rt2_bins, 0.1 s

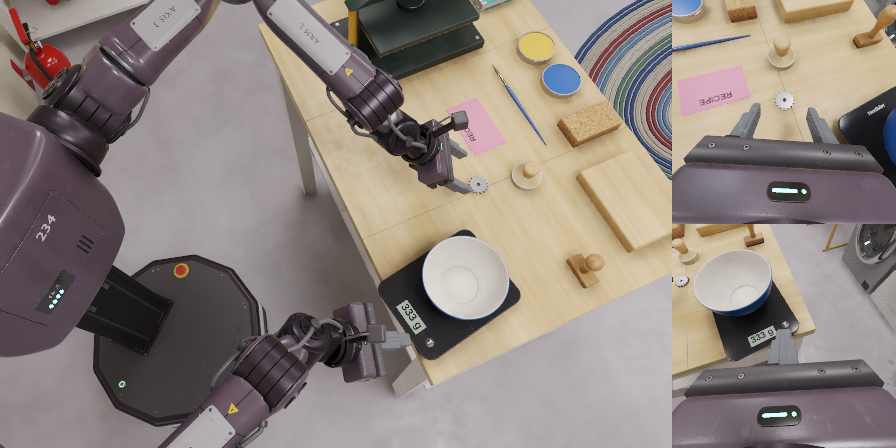R 629 108 96, 64 38 -67, 51 -86 0, 0. L 635 461 63, 63 26 -73, 38 -92 0, 66. Camera 604 -41 935, -17 33 -93, 93 37 -4

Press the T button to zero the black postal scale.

0 130 129 125 128 128 128 252 128 128 128 128 128 128 101
